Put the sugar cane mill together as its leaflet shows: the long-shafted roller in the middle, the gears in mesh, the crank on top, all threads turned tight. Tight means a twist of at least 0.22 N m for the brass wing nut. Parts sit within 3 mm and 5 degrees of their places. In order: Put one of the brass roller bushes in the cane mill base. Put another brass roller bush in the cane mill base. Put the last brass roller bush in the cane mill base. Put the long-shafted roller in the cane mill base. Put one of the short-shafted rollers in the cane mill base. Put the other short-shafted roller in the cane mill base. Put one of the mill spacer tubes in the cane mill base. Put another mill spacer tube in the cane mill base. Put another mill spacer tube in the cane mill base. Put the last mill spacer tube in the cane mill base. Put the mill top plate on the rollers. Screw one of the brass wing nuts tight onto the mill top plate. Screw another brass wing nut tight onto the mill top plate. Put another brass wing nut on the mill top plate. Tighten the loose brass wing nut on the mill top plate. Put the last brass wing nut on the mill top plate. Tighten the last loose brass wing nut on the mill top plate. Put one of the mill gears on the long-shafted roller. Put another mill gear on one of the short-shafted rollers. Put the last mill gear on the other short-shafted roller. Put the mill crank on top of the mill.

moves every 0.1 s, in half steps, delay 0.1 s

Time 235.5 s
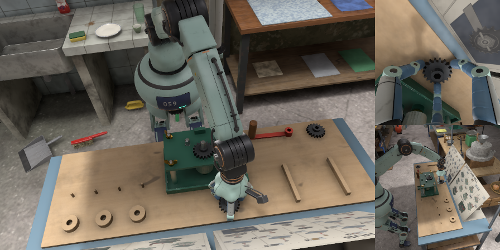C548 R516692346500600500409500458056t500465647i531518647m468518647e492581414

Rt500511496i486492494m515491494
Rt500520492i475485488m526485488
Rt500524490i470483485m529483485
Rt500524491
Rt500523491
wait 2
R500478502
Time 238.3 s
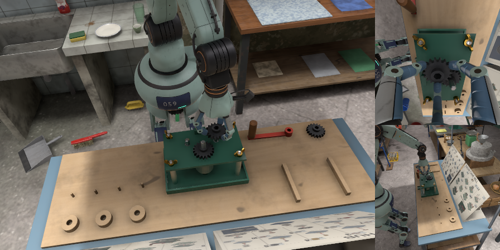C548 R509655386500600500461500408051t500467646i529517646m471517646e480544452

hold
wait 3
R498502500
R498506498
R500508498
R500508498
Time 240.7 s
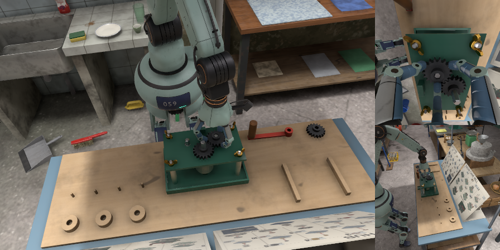C548 R509664385500600500461500408052t500466646i529516646m471516646e481546448

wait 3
Rt500520493i475484488m524484489
Rt500509497i488492496m512493496
Rt500499500i501500500m499500500
R500496500t500498500i502501500m498501500
Rt500497500i503502500m497502500
R500496500
Rt500498500
R500494500t500499500m499501500
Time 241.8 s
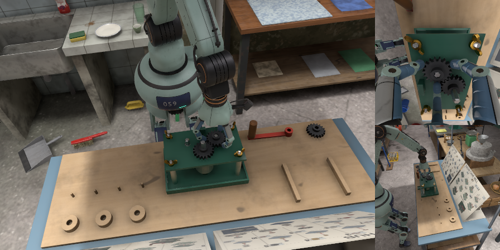C548 R509663385500600500461500408060t500462646i533518646m467518646e481546448

R500480500m499502500
R502466500500498500500m499501500
R506468502i502501500m499501500
R512478505500496502500t500499500
R524482507500492502500
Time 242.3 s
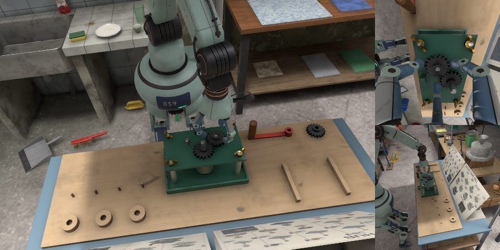C548 R510656386500600500462500407062t500461646i534519646m466519646e480544451

R541484512500488500500m499501501
R569492522502482500500t500499501
R590504531502474500500t500497501i503502501m497502501
R606520534500470498500i503502500
R614532536500468498500m498501500
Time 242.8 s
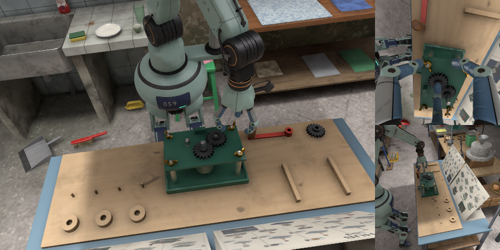C548 R530656392499600500481500402068t500458647i536521647m464521647e487545451

R614538536500468500500i501501500
R612540536500468498500
R612540536500468498500
R614540536500466498500
R614540536500466498500
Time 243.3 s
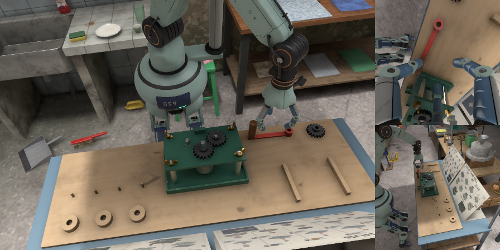C548 R561666402499600500512500401070t500458647i537522647m463521647e506555447

R614540536500468498500
R614540538500468498500
R608542536500468498500
R596544531500472498500
R583544527500476498500
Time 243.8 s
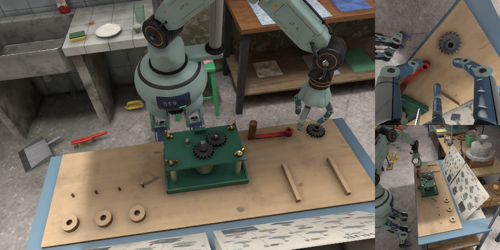C548 R591678412499600500541500409070t500458647i537522647m463521647e526570448

R555534517500484498500
R532522508500490498500
R514510503
hold
hold
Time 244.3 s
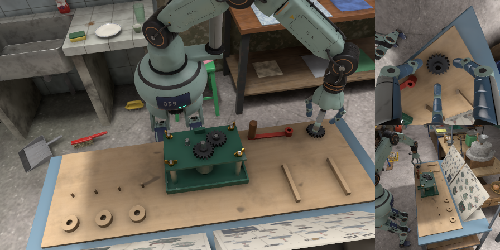C548 R599683414499600500548500413070t500458647i537522647m463521647e532577448

hold
hold
R500520496
R500538494
R500542494
R500536496
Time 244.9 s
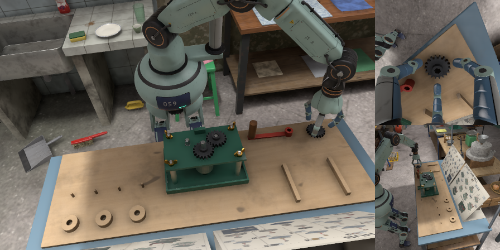C548 R599690414499600500548500413070t500458647i537522647m463521647e534580447

R498522500
hold
R500500500
Rt500507500i495497500m505497500
Rt500513500i490494500m511494500
Ri489494500
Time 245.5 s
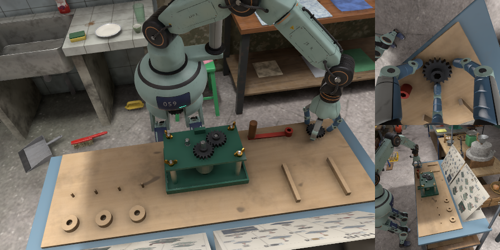C548 R599692413500600500548500412065t500461647i536520647m465520647e534581446

Rt500501500i495497500m501499500
Rt500506498i494496498m507496498
Rt500516494i483489493m519489492
Rt500525490i473484487m529483486
Rt500527489i470482485m531482484
Rm529482485
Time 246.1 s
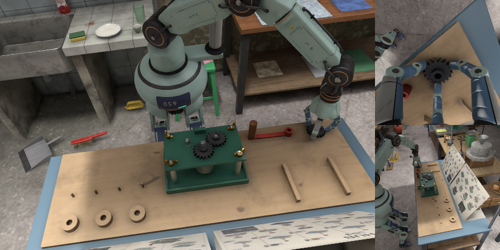C548 R599693413500600500548500412051t500467646i529517646m471518646e534582446

Ri471482485m529481485
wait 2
R492484498
R478466495500498500500
R455452487500494500500
R431442480500490500500t500524490i472482486m528481486
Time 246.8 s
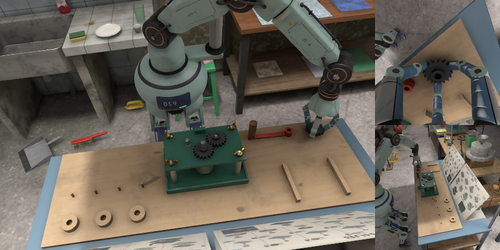C548 R594687412500600500550500414051t500468646i529517646m471518646e530576446

R415436475500488500500
R405432475500488500500
R403432475500488502500
R403432475500488502500
R401434472500486502500
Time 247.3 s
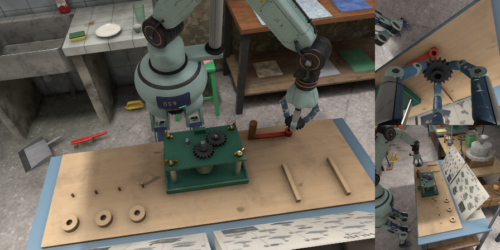C548 R570669405500600499560499420051t500467646i529517646m471517646e510557448

R399438472500486502500
R396448470500486502500
R394456470502486502500
R390464468502486502500
R388470468500484502500
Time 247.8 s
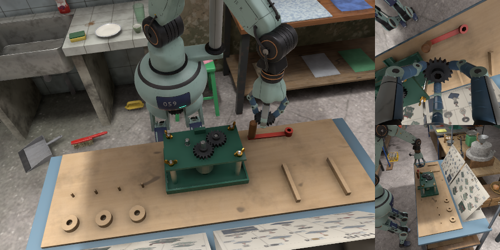C548 R541655397501600500570500429051t500467646i529517646m471517646e491546452

R390472470500484502500
R388472468500484502500
R386474468500486502500
R386476468500486502500
R386482468498484502500
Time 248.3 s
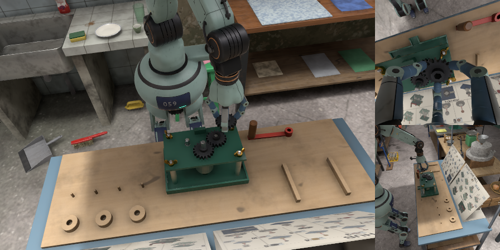C548 R510648389501600500580499440051t500467646i529517646m471517646e478541457

R392492468500484502500i473481486m527481486
R407514473500488502500
R429534478500490504500
R457538486
R478530493500498502500
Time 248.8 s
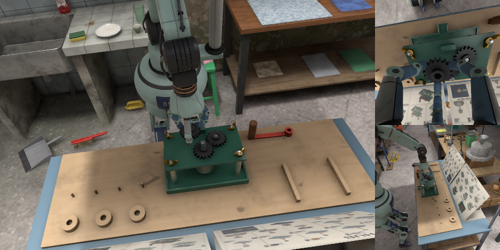C548 R488653383500600500586500448051t500467646i529517646m471517646e473542454

R492514498
hold
R500500500
R500500500
hold
hold
Ri473481485m527480486
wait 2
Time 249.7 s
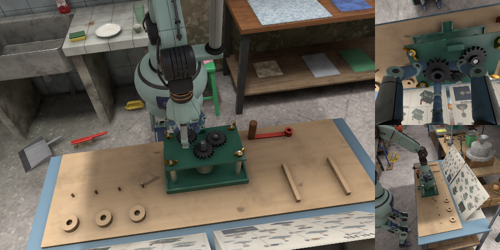C548 R487655382500600500586500449051t500467646i529517646m471517646e473543453

R500502500
R500506502
R498508504500502500500
R498508504
R500508502498502500500
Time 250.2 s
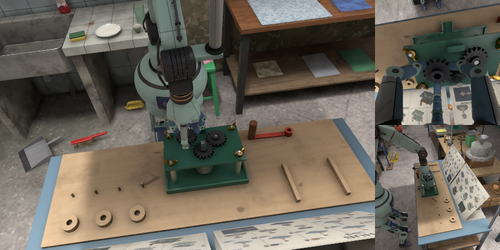C548 R487657383500600500585500448051t500467646i529517646m471516646e473543452

R500508500
R500508500
R500510500500502500500t500526490i474480486m527480486
R500510500500504500500
R500508500
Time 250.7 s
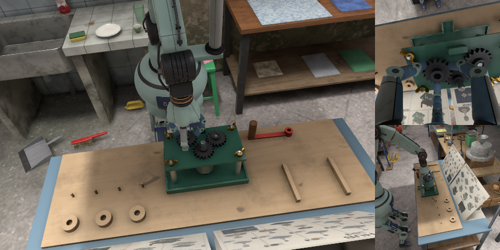C548 R487660383500600499584500446051t500467646i529517646m471516646e473543451

R500508500500502500500
R500510500
R500510500
R500510500
R500508500
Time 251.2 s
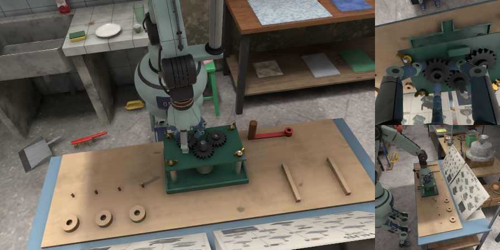C548 R487663383500600499584500445051t500467646i529516646m471516646e474544449

R498508500
R498506500
R500498500
hold
hold
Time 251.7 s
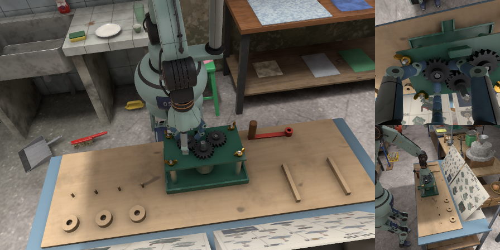C548 R487663383499600500584500445051t500467646i529516646m471516646e474545449

hold
Rt500526490i475481487m526480487
hold
R500500500t500520493i480485491m520485491
Rt500507498i493495498m507495498
R500498500t500499500i501500500m499500500
Rt500497500i502501500m498501500
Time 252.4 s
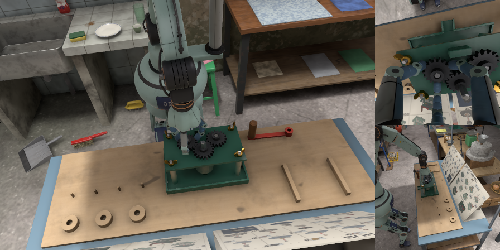C548 R487664383500600499584500445053t500465647i530517646m470517646e474544449

R500496500t500496500i504502500m496502500
Rt500495500i504503500m496503500
Rt500496500i504503500m496503500
R500498500t500498500i502502500m498502500
R500494500
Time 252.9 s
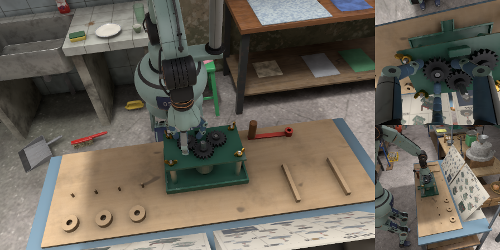C548 R487663383500600499584500445065t500459647i535520646m465520647e474544449

R500478502
R500464502
R504466502
R508474502502502500500
R518472505502504500500
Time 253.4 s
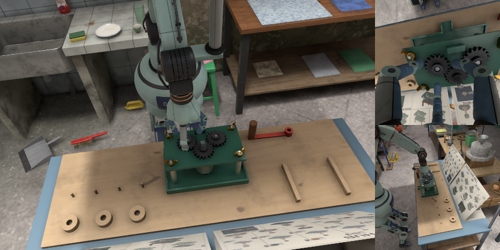C548 R487656383500600499584500445066t500459647i535520646m465521647e473542453

R532466510500504500500
R561466521500506500500
R588472531500510498500t500506500i495497500m505497500
R608494536500514498500t500512500i490494500m510494500
R614518540502516498500t500512500m510494500
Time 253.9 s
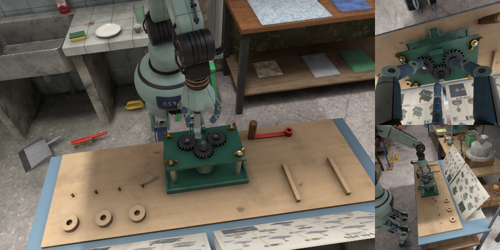C548 R503648388500600499580500439061t500462647i533519646m467519647e477540458

R616532541502514498500t500501500i499499500m501499500
R618538539500514498500t500507498i491495498m509494497
R616540539500514498500t500503500i497498500m503498500
R614542540502514498500t500509498i491495498m509495498
R614550540502514498500t500514495i484491493m517491493
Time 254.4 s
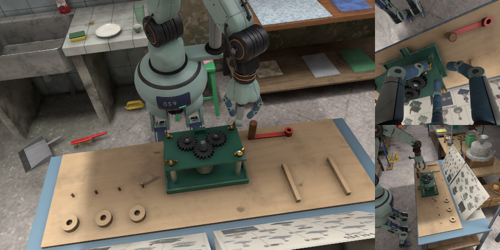C548 R534657399499600500571500429037t500473646i523513646m477513646e490545453

R610556538500514498500t500503499i496498499m504498499
R606564536500514496500t500495502i505503502m495503502
R602570534500512496500
R592568531500512498500i507504503m493504503
R581562529500510498500
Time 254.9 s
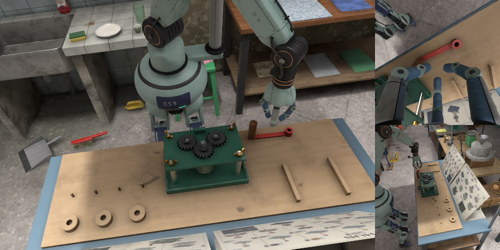C548 R563673409499600500561500421035t500474646i522513646m479512646e510557448

R559546521500508498500
R539532512
R520516507500502498500
R506506502
R500502500
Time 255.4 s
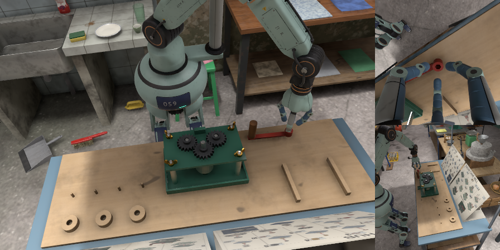C548 R575682413500600500557500418038t500473647i523514647m477513647e518563447

hold
hold
R500518496
R498536494
R498540496
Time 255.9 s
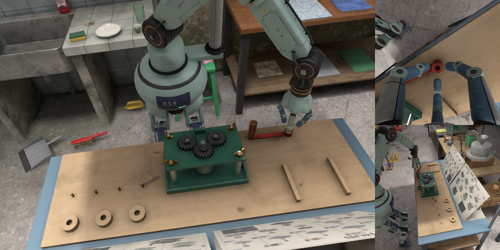C548 R575686412500600500557500418038t500473647i523514647m477513647e519565446

R500534498
R500520500
R500506500
hold
Rt500506500i495497500m505497500
Rt500504499i498499499m503498499
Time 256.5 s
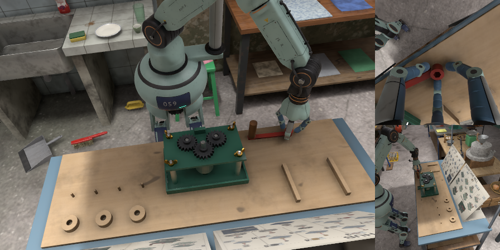C548 R575691412500600500557500418038t500473647i523514647m477513647e521568444

Rt500509497i489494495m511493495
Rt500505500i496498500m504497500
Rt500503501i495497501m500500501
Rt500503499i497498499m505497498
Rt500511494i486492492m516491491
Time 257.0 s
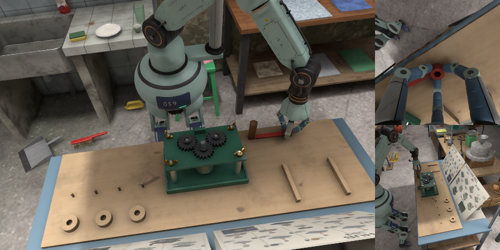C548 R575691412500600500557500418025t500480647i518510646m482510646e521567445

Rt500516491i481489487m521488486
Rt500512494i486492492m516491491
Rt500511495
Rm515491492
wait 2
R500482500t500512494i485491491m516490491
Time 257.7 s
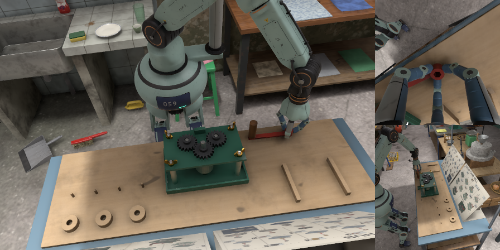C548 R575691412500600500557500418022t500481645i516510645m484509645e521568444

R498462500m517490490
R492446498
R484434493t500513493i486492492
R479418489t500513494i488493494m517492491
R475406487500498502500t500515492i485491492m520490489
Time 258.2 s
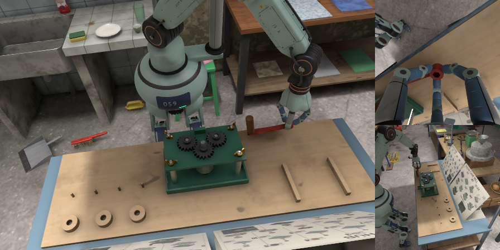C548 R572675411501600500557499418022t500480645i515509643m483508645e513559448

R471398486t500517491i483490491m522489487
R467396484t500518490i482489489m523488485
R453404477502500504500i482489490
R442420471
R424442462500500504500
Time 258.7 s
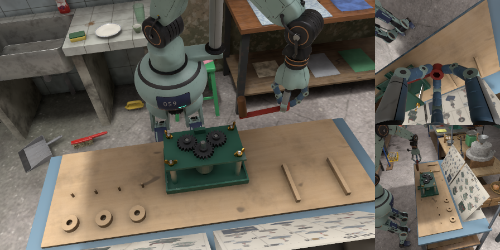C548 R561649405500600500558500418021t500481645i515509643m483509645e499548454

R410464457500500506500
R405482453
R403494450500498506500
R405498451
R403500450498498506500
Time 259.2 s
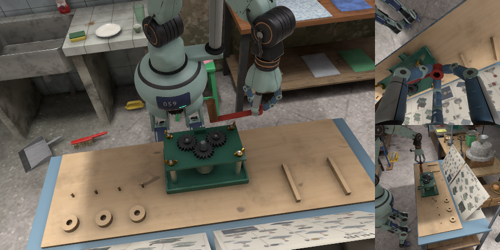C548 R535644393497600500559502419021t500481645i515509643m483509645e487544454

R401498450498500506500
R403498452500500506500
R406500455
R408502455498498506500
R424506462
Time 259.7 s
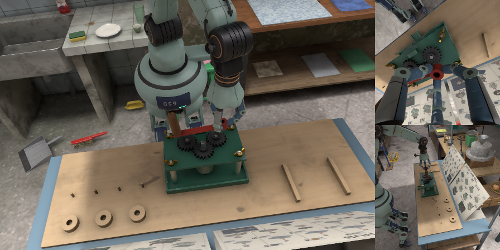C548 R509644380494600499559503420021t500481645i515509643m483509645e480544452

R440510471500500504500
R463512482500500504500
R481512489
R492508496
hold
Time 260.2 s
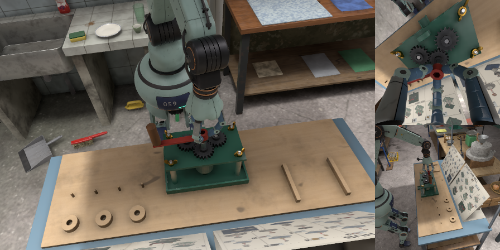C548 R499647375493600499560504420021t500481645i515509643m483509645e478545449

hold
hold
R500500500500500502500i483489491m523487485
hold
hold
hold
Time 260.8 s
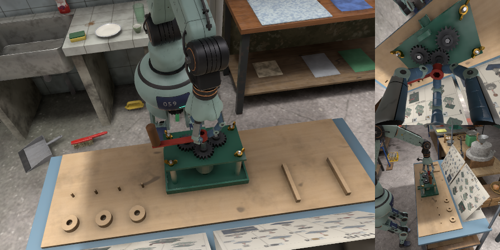C548 R499647375492600499559504420021t500481645i516509644m483509645e478545449

R502502500500500504500
R502508500498498506500
R502510498498498506500
R502510500498498506500
R502510500498498506500
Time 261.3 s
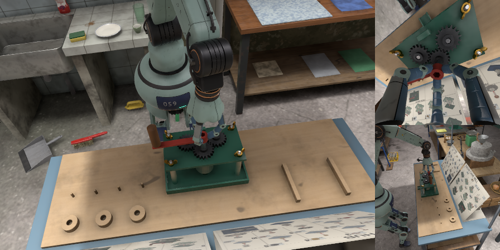C548 R499649375489599498560505420021t500481645i516509644m483509645e479545448

R502510500
R500510500
R500510500500500502500
R500508500
R500508500
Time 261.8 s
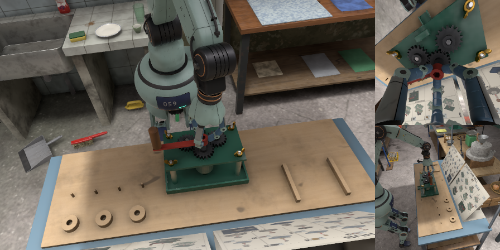C548 R499652375487599497561506421022t500481645i516509644m483509645e480546447

R500510500
R500510500
R500510500
R500510500
R500510500
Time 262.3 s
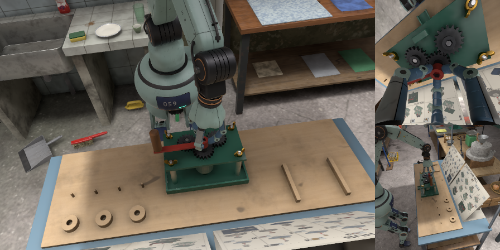C548 R499655375487599497561506421022t500481645i516509644m483509645e481547446

R500508500
R500508500
R500508500
R500506500
hold
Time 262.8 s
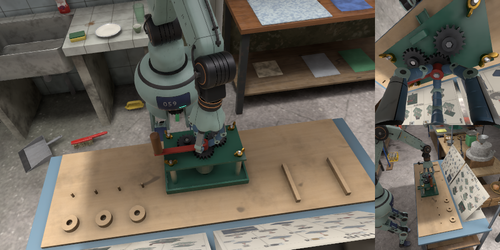C548 R499657375487599497561506421021t500481645i516509644m483509645e481547445

hold
R500502500500500500500t500509496i492494496m513493493
Rt500500501i499500500m501500500
R500500500t500498500i502501500m498501500
Ri501501500
R500500500
R500498500
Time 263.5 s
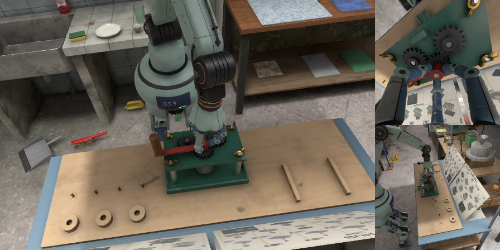C548 R499657375487599497561506421027t500478645i518510644m481510645e481547445

R500496500m501500500
R500492500
R500474500
R500452500
R500428502502500496500m500500499
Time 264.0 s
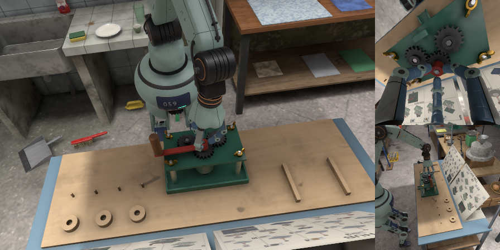C548 R499651375487599497561506421026t500478645i517510644m481510645e480546448

R498410508502498492500t500493501i507504502m493504501
R494396528503498490500t500483501i516509502m484510501
R491396552503500488500t500483501i516509502
R490418578505500488500
R487446589505500490500m495503500
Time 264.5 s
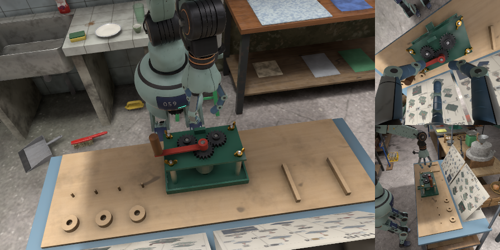C548 R498626385497600499562501421060t500461646i532519646m467519646e473538465

R490472574502500494500t500498500
R493486550502500496500i502501500
R497496524
R500500508
hold
